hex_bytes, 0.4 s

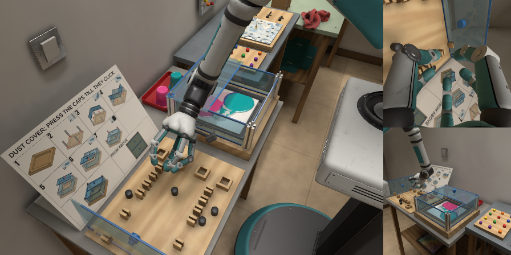R -75 635 452, -42 56 -71, -89 -39 22, 46, tips 0 -31 147, 29 -9 147, 18 25 147, -18 25 147, -29 -10 147. Base. Camera 777, 0 73 68, 100 0 0

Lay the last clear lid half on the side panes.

9277BCBB175EA20ABAB46800800800800800800800800800800800800800800800800800800
